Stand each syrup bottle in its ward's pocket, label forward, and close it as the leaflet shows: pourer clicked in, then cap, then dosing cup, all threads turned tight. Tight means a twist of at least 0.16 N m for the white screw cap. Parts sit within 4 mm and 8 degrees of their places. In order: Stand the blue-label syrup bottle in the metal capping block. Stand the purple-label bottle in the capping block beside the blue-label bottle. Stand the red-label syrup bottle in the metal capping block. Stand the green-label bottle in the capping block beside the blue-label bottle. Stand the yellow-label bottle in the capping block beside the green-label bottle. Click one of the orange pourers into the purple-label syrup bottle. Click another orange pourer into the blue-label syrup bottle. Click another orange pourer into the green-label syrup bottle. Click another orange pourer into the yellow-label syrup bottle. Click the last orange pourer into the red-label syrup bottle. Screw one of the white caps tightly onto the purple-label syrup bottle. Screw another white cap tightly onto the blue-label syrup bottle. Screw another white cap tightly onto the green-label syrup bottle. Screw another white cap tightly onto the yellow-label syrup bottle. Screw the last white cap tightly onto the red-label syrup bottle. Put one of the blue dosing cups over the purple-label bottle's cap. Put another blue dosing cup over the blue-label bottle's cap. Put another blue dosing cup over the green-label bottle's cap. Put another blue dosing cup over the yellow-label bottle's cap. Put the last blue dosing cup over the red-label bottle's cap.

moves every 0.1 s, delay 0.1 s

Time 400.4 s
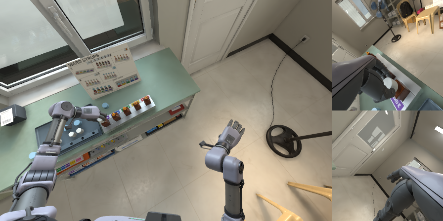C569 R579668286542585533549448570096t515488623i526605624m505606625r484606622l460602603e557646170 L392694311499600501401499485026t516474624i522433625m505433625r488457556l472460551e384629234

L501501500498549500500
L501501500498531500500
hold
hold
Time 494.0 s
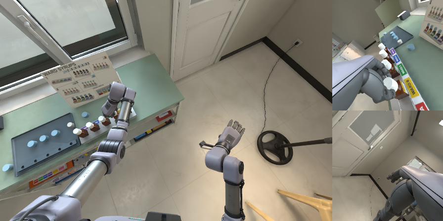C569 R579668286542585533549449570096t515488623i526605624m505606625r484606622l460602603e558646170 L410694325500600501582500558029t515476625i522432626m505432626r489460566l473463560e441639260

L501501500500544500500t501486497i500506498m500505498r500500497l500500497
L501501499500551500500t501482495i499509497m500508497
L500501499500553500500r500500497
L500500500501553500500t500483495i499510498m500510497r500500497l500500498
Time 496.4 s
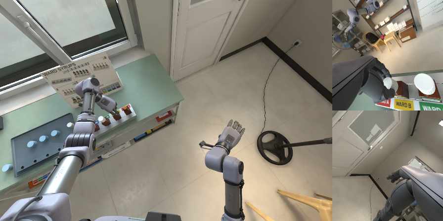C569 R579667286542585533549448570096t515488623i526605624m505606625r484606622l460602603e557646170 L410695324501600501414500551026t515474624i522434625m505433626r488457555l472460551e413630265

hold
L500500501499499500500i499508498m500508497l500499500
L500500500499498500500t501492498i500504499m500504498
L500500500500497500500t500501500i500501500m500501500l500501500
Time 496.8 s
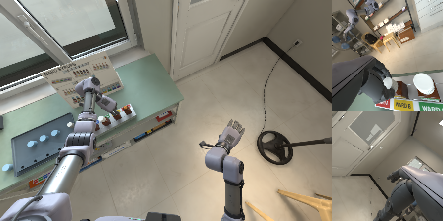C569 R579668286542585533549449570096t515488623i526605624m505606625r484606622l460602603e558646170 L410695324500600500414500551026t515474624i522433625m505433626r488457555l472460551e414629266

L500500500500496500500i500499500m500499500l500501500
L500500500500494500500
L500500500500484500500t500500499i500499500m500499500
L500500500500471500500t500501500i500498500m500498500
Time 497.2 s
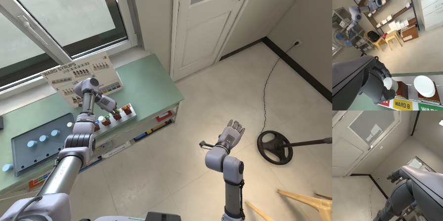C569 R579668286542585533549449570096t515488623i526605624m505606625r484606622l460602603e558646170 L410695324500600500410500544030t515477624i522432625m505431626r488457555l472461551e412630264

L499501499500458500500t500504500i501495500m500495500r500501501l500500501
L500501499500449500500i501494500r500501505l500501504
L501500499501444499500i500496499r500502507l500501506
L502500499501445499500t501500500i500499500r500502508l500501506
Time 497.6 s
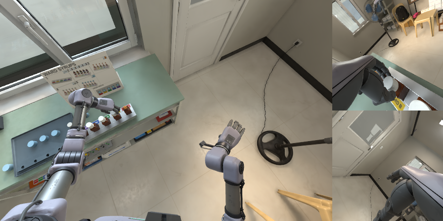C569 R579668286542585533549449570096t515488623i526605624m505606625r484606622l460602603e558646170 L410695324498600499402498481038t514480624i523426626m505427626r488458558l473461553e402636248

L502500499501444499500r500501505l500501505
L501500500501444499500r500501503
L501500500502445500500r500500502
L501500501502444500500
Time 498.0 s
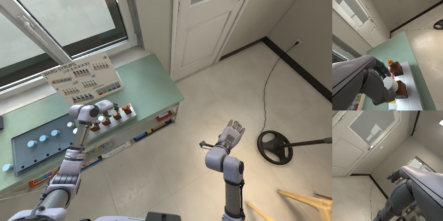C569 R579668286542585532549449570096t515488623i526605624m505606625r484606622l460602603e558646170 L410695324500600499446499416038t515480624i523426626m505426626r489460565l473463559e399641227

L502500501501444500500r500500501
L501499501501444501500
L501500501500443502500
L501500501500443501500
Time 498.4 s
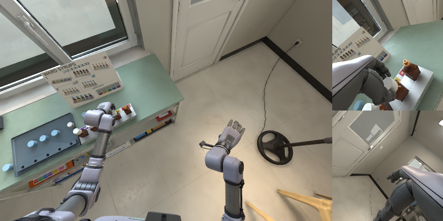C569 R579668286542585533549448570096t515488623i526605624m505606625r484606622l460602603e557646170 L411695324501600500525499403038t515480624i523426626m505426626r489460566l473463559e416649219

L500500502500444501500
L500500502500445502500
L500499501499445502500
L500499501499444501500
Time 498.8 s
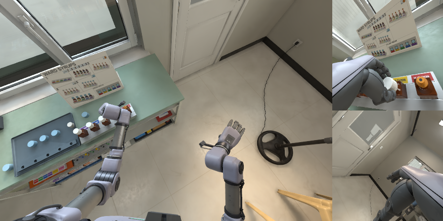C569 R579668286542585533549448570096t515488623i526605624m505606625r484606622l460602603e557646170 L411695325501600501588499452038t515480624i523426626m505426626r489460566l473463559e435651228

L499499501499443501500
L500499501499443501500
L500499501499444501500
L499499500499449501500
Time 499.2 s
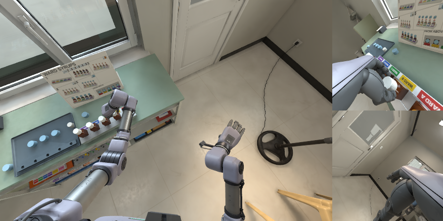C569 R579668286542585533549448570096t515488623i526605624m505606625r484606622l460602603e557646170 L411696325501600501595499532038t515480624i523426626m505426626r489460566l473463559e442645248

L499498500498467500500
L499498499498487500500
hold
hold
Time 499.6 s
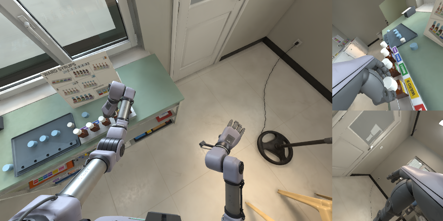C569 R579668286542585533549448570096t515488623i526605624m505606625r484606622l460602603e557646170 L410695325500600500575500566038t515480624i523426626m505426626r489460566l473463559e440637261

L500500501500502500500t500499500i500502500m500503499
L500500501500505500500t500495500i499506500m500506499
L501501500500510500500t500492500i499509500m500509500
L501501500500517500500t500490500i499506500m500505500
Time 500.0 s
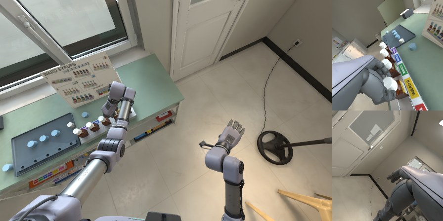C569 R579668286542585533549449570096t515488623i526605624m505606625r484606622l460602603e558646170 L410695325500600500578500563032t515477624i523430626m505430625r489460566l473463559e441638261

L501500500500532500500t500501500i500501500m500501500
L501501499500546500500t500493498i500504498m500503498r500500499
L501502498500553500500t501485496i499509498m500508497r500500497l500500498
L501501499501555500500t501479494i499511497m500510497
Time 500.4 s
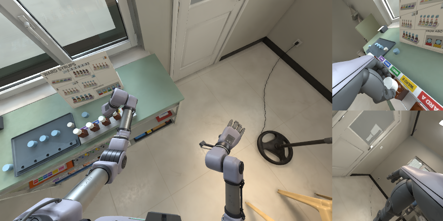C569 R579668286542585532549449570096t515488623i526605624m505606625r484606622l460602603e558646170 L411695325500600500599500516028t516475624i522432625m505432625r489460566l473463559e442644250

L501500500501556500500m500509497r500500497l500500497
L501500499501556500500t501479494i499512497m500510497r500500497
L500500499501555500500l500500498
L500500499501555500500r500500497l500500498
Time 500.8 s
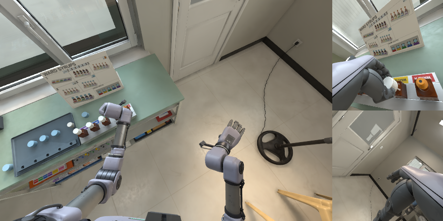C569 R579668286542585533549449570096t515488623i526605624m505606625r484606622l460602603e558646170 L411695324500600499579500439026t516474624i522433625m505433625r489460562l473463556e437650230

L500500499501554499500
L500500500501554499500m500510496r500499497l500499498
L500500500500555499500
L500500499500555499500r500499498l500499498
